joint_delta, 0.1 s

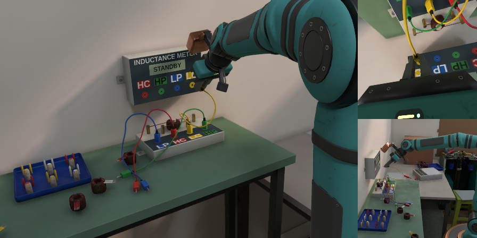R joints 31 -1 103 25 36 -35, 720 -332 179, 70 -14 -70, 19 98 0, 13. Camera -65 363 488, 74 -56 -37, -63 -78 -6

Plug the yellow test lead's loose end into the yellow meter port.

R496510489495500507487
